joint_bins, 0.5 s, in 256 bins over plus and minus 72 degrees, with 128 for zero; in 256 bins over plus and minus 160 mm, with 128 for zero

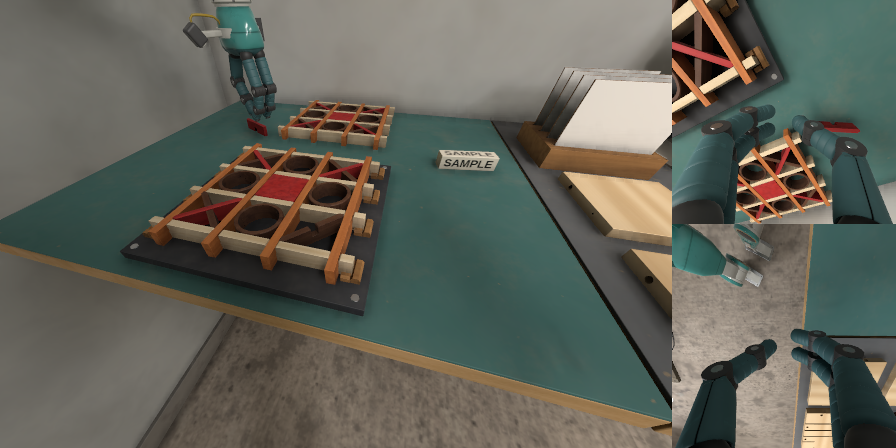R joints 86 53 -77 130 85 -84 64, 313 -101 920, 0 1 -100, 86 51 0, 15, tips 0 -17 145, 12 15 147, -12 16 146. L joints 89 92 -102 90 105 -64 -81, 432 502 900, 1 0 -100, 5 100 0, 18, tips 0 18 145, 12 -18 147, -12 -17 147. Torso joints 480. Base. Head 42 42. Camera 170 56 1042, 55 50 -67, 67 -74 0

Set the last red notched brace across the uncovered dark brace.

128 128 128 128 128 128 128 31 128 128 128 128 128 128 128 128 128 123 121 130 104 136 126 185 36 128 128 128 128 128 128 128 128 128 128 128 128 128 128 128
